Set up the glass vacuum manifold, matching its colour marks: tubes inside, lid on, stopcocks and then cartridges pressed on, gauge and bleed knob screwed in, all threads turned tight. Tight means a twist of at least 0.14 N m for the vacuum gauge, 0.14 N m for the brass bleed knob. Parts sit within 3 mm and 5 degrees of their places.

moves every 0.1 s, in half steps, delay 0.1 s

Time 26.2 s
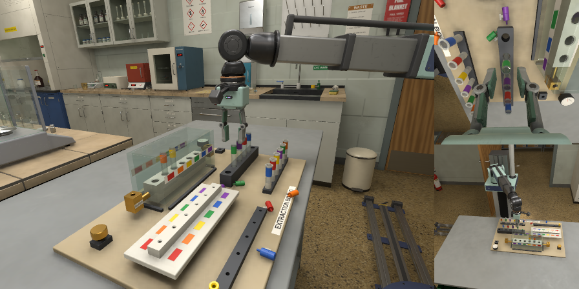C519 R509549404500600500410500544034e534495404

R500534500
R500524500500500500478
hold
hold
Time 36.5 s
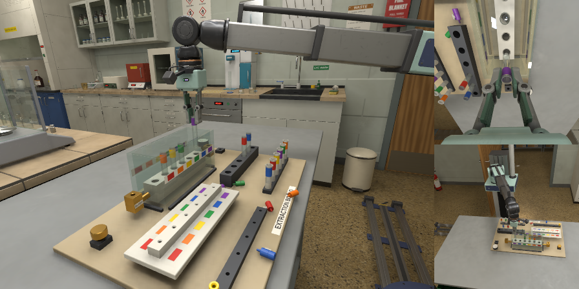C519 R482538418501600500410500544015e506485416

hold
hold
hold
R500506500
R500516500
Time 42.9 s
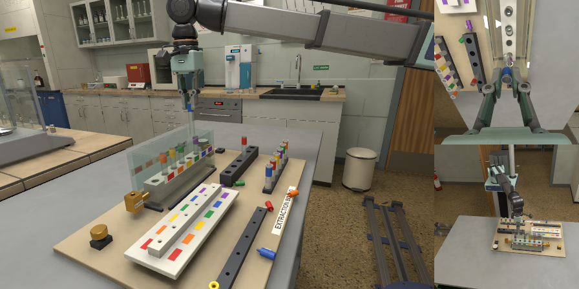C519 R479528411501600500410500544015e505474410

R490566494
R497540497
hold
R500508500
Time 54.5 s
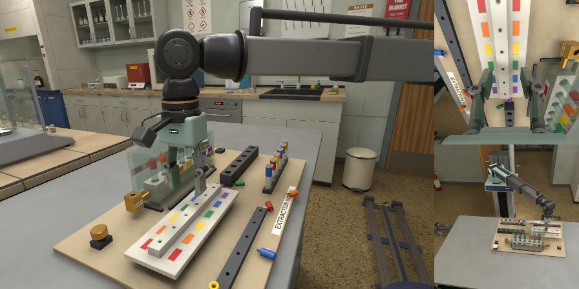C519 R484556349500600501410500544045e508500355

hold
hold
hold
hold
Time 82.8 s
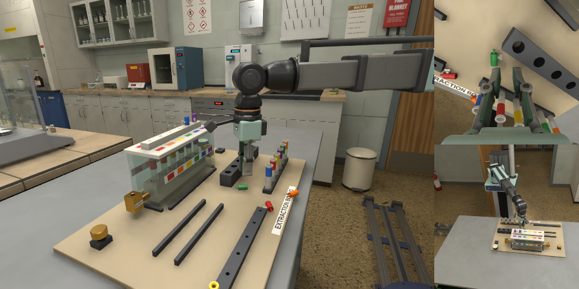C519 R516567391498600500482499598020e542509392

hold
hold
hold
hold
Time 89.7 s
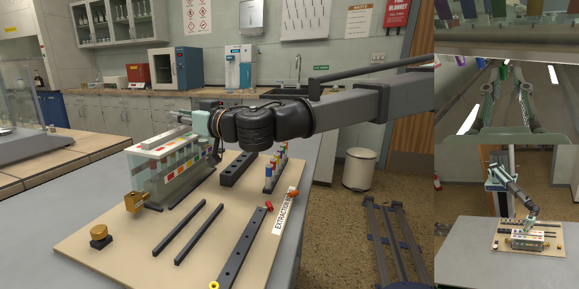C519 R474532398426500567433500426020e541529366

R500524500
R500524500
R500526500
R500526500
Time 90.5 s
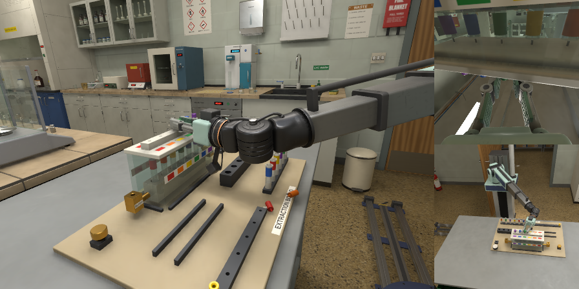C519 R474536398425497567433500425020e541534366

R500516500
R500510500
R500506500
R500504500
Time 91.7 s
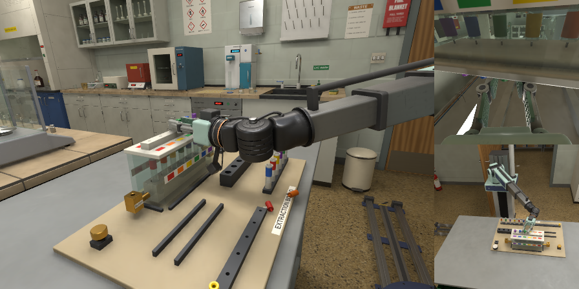C519 R474537398425499566434500425029e541533366

R520474482
R538454465497500497500
R550440447493500489500
R552450424483500475500
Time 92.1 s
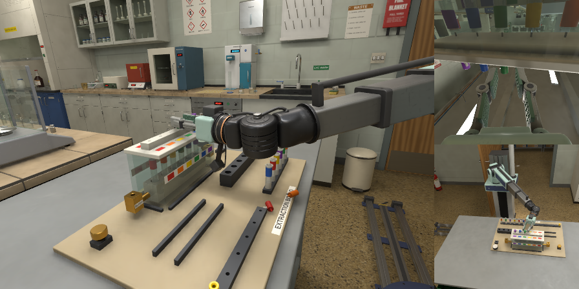C519 R477534396425500567433500425029e543530364

R549476402475500461500
R538512376468498448500
R530542356461496438500
R525560343457494433500
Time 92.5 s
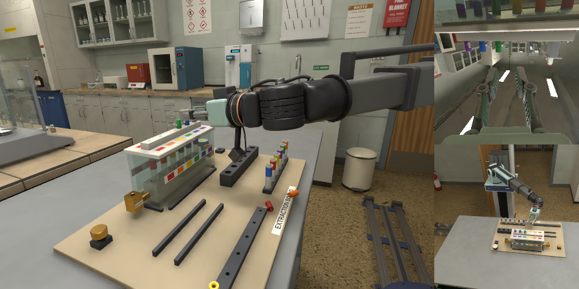C519 R485528383427520566434503425029e550516354

R523566337455494429500
R523568335453492430500
R523570335453490430500
R522570333451488430500
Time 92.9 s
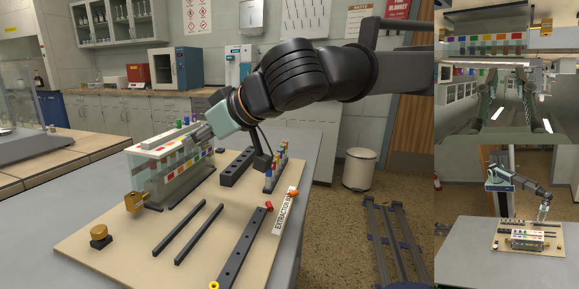C519 R489538359440558555438509422029e546505338

R522570333449488431500
R524568332449488433500
R523566337447488433500
R521568352450488437500
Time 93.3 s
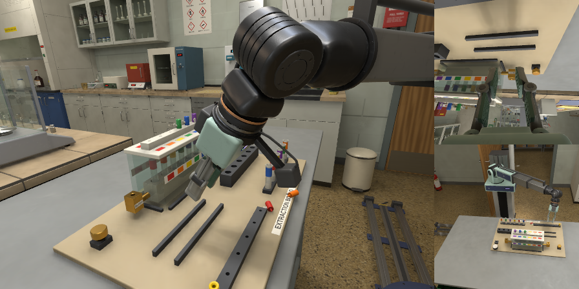C519 R492549333464588533446509416029e535500325

R518570373452488442500
R514564412461490454500
R509554448471494468500
R505536478482498480500
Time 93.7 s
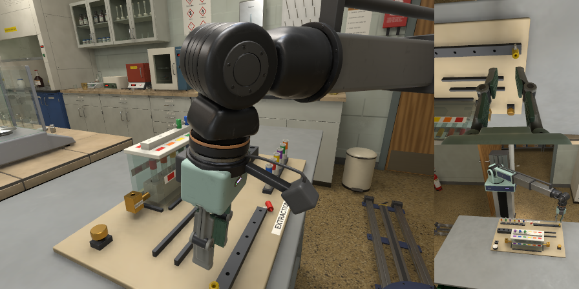C519 R496559312493599508454503411029e522503318

hold
hold
hold
R498502501500500500500
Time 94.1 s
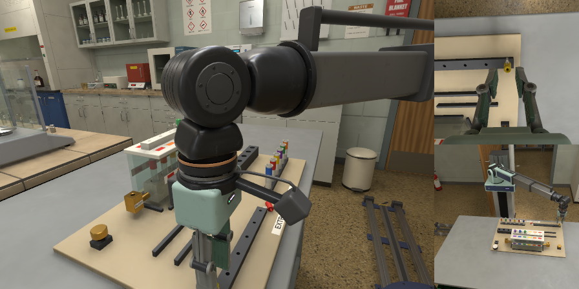C519 R496563309501600500456501410029e518507319

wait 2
R500500500
R500504500
R498510499501500502500
R498524499
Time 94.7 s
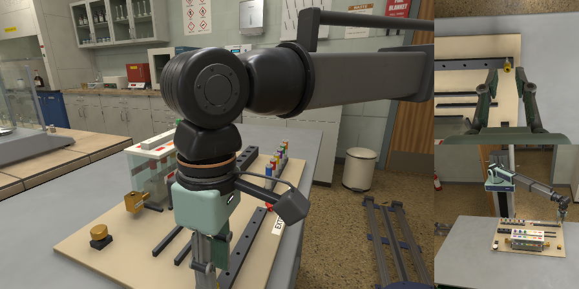C519 R496564309501600500456501410029e518507319

R498538499
R500544500499500502500
R500536500
R500524500
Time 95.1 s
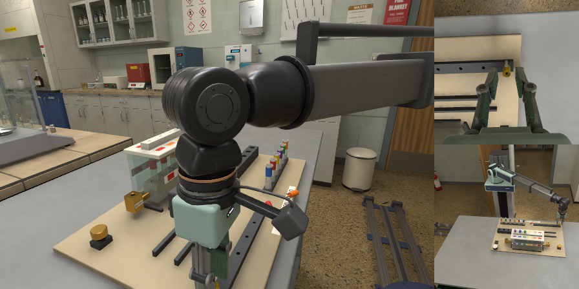C519 R496568309500600500456500410029e518511319

hold
hold
hold
R500500500500500500471
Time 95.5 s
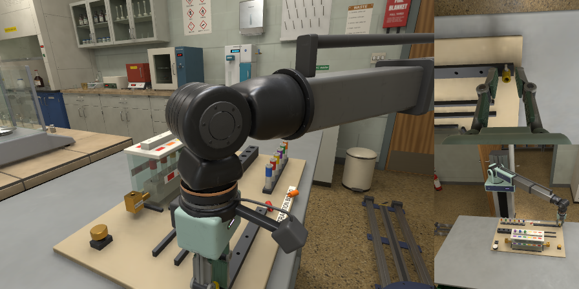C519 R496571309500600500456499410029e519514320

hold
hold
hold
hold
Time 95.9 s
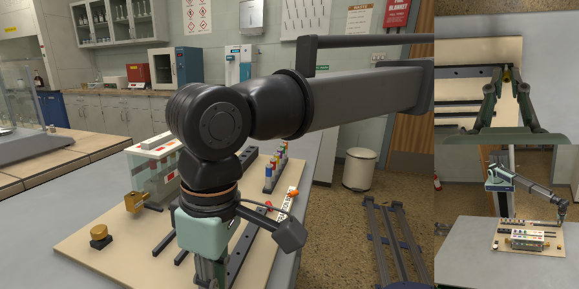C519 R496571309500600500456499410013e519514320

hold
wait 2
R501484502
R501464504
R497428513500502500500
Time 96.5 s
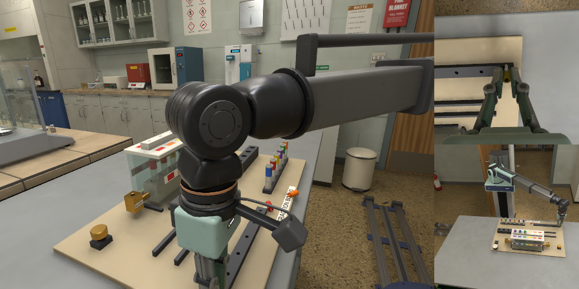C519 R496570309500600500456499410012e519513320

R491400529500506500500
R480384559502514499500
R473384588502522499500
R465398612502528499500
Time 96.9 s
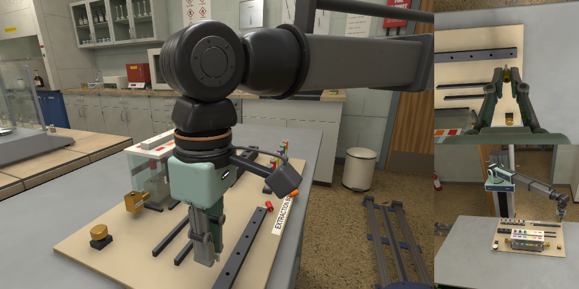C519 R494556314500600500452500412012e518502323

R460412631500532500500
R455428642500534500500
R452438649500536500500
R451448653500536500500
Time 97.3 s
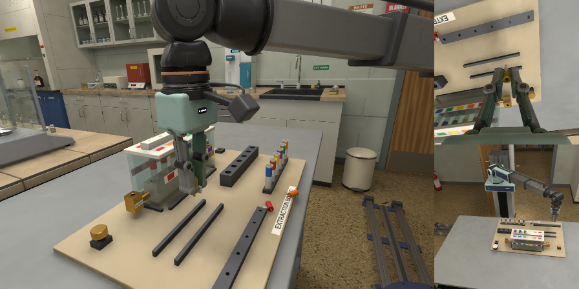C519 R488542334500600500438500422012e512489339

R452454655502536499500
R452458655502536499500
R450462656502536499500
R451464658500536500500
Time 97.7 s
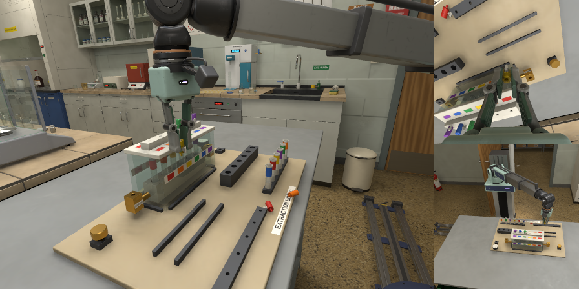C519 R480535358500600500424500435012e505482360

R452468655500536500500
R456476646500534500500
R459486629502532499500
R470500597502524499500
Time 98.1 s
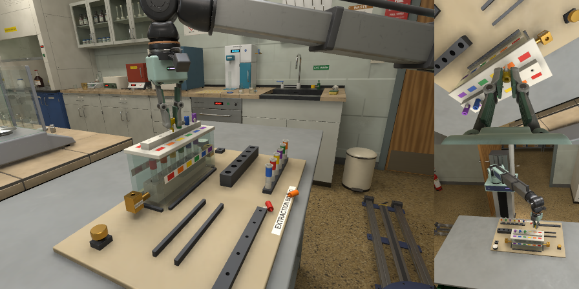C519 R472530381500600500413500451012e498477382

R480510565502518499500
hold
R496508516
hold
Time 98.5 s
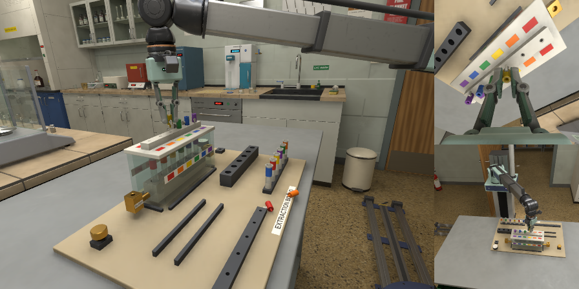C519 R469531392501600500409501460012e494477392

hold
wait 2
R498504501
R498508501
R498514501
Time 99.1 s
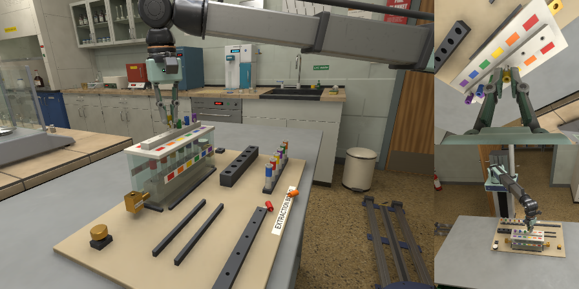C519 R469531392500600501408501460012e493478393

R498518501
R500522500
R500524500
R500526500
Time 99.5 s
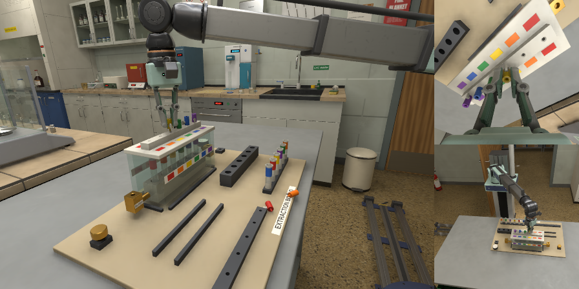C519 R469534392501600501408501460012e493480393

R500526500
R500522500
R500524500
hold
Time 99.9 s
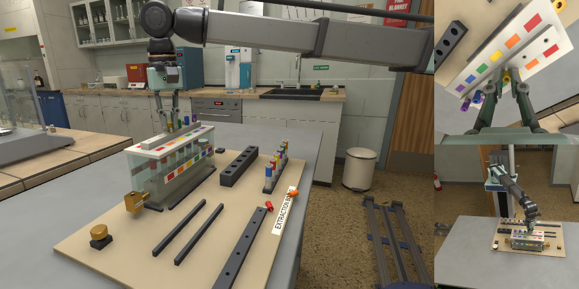C519 R469536392500600501408500460012e493482393

hold
R498516501
R498508501
R500506500
R500504500
R500502500
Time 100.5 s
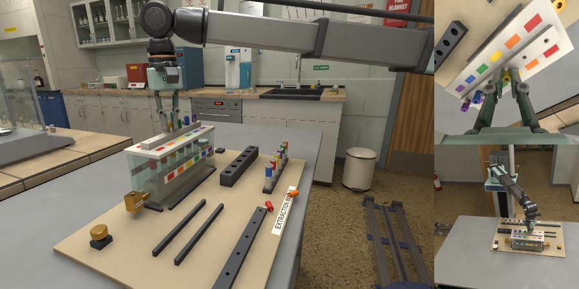C519 R469536392500600500408500460012e493482393

hold
hold
R500502500500500500511
hold
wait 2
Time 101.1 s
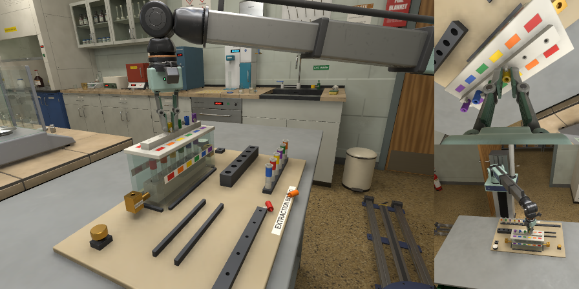C519 R469536392500600500408500460018e494482393

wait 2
R498492501
R498476501
R500450500500502500500
R502422499500506500500
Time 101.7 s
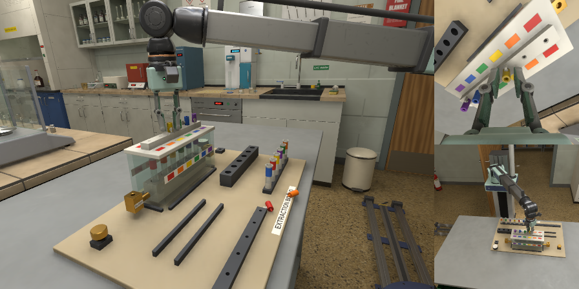C519 R469535392500600500408500460023e493481393

R512416497500516500500
R530430494500528500500
R559466489500542500503
R594508481500552500500
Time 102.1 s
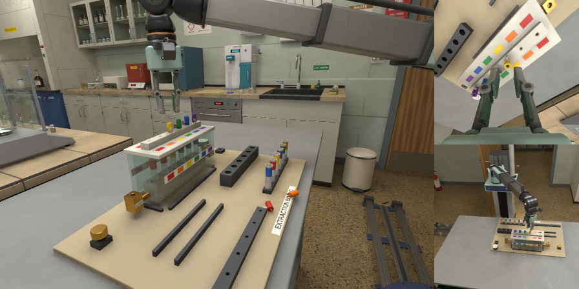C519 R470523392500600500406500466023e495471393

R622542476500560500500
R639562472500564500500
R648570472500566500500
R650574471500566500500
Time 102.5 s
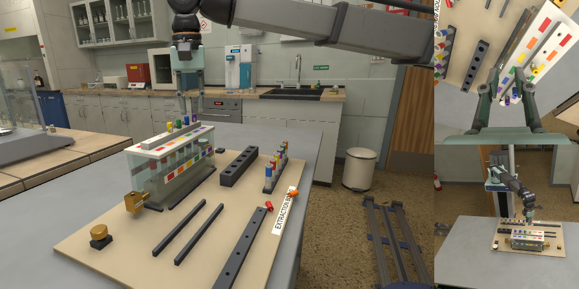C519 R486527389500600500400500495026e511474390

R652574472500566500500
R651574470500566500500
R651576470498564501500
R651576470498564501500
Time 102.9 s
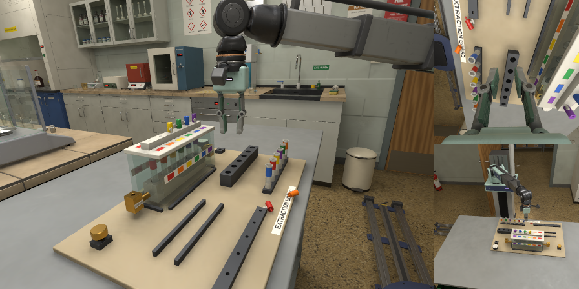C519 R510538385500600501405500531026e535485387

R650576473498566501500
R648580472499566498500
R628584475499564498500
R597592483499560498500
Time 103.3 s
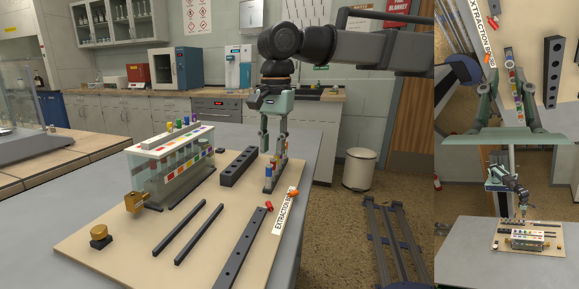C519 R533550380499600500421500562026e558496384

R559588489500552500500
R531574494500540500500
R512552497500526500500
hold
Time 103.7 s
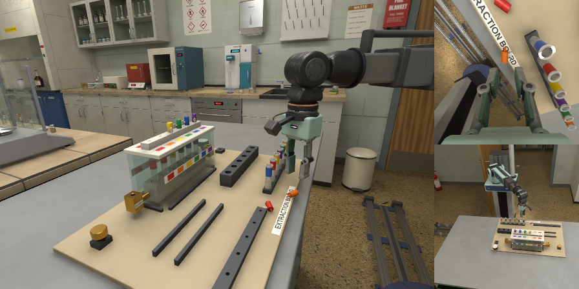C519 R546564378500600500443500582026e571507382

hold
R500504500
hold
hold
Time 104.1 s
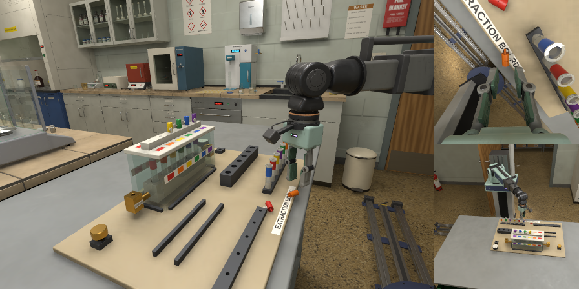C519 R546567378500600500448500585026e571510382

R502508501
R504516501
R504530501
R502542499
R502540499
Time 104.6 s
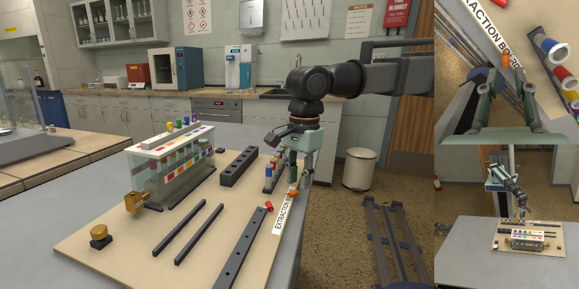C519 R547570378500600500447500585026e571512382

R502532499
hold
R500508500
hold
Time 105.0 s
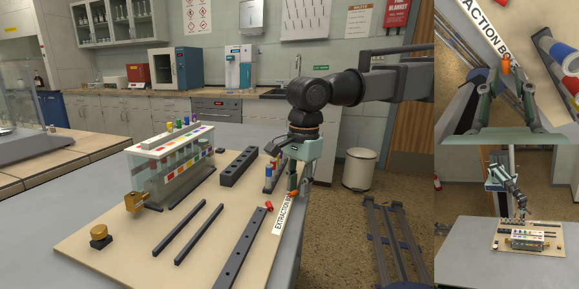C519 R547575378500600500447500585026e572516382

R500500500500500500474
R500500500
hold
hold
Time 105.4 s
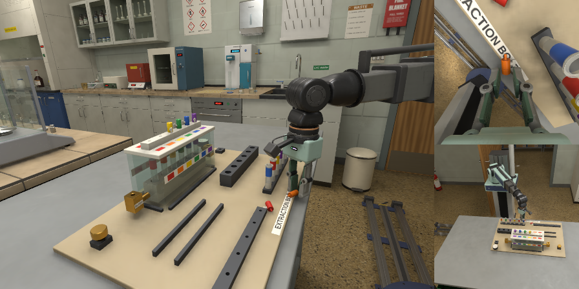C519 R547575378500600500447500585013e572517382

hold
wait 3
R500482500
R498460501501498502500
R492422502506486509500
